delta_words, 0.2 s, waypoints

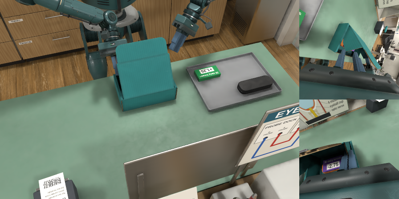R -117 793 746, 21 60 -78, -97 6 -22, 2. L 102 755 844, -44 70 -56, -60 -70 -40, 24. Base. Camera 926, 0 79 61, 100 0 0

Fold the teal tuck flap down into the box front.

R right 0 tipaway 0 close 2 L left 1 up 3 near 2 tipaway 3 cw 1 tipleft 8
